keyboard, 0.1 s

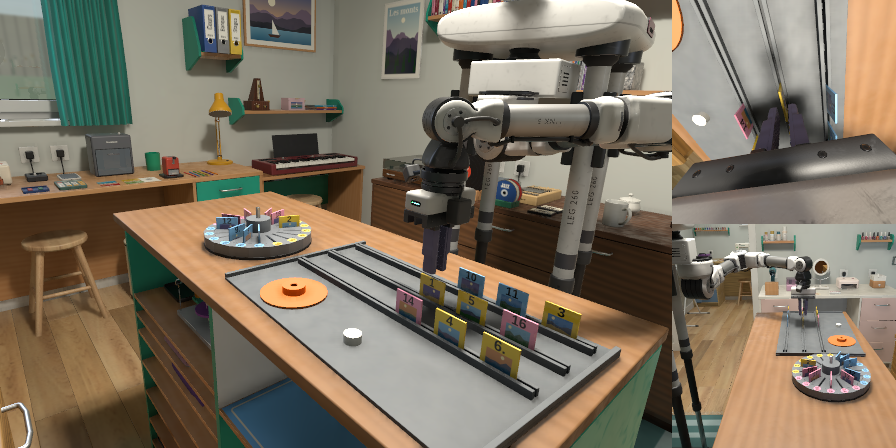R 164 255 638, 0 100 -1, 80 1 60, 14. Base. Camera 336, 1 29 96, 100 -2 0

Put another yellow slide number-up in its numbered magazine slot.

> a1 f8 s1
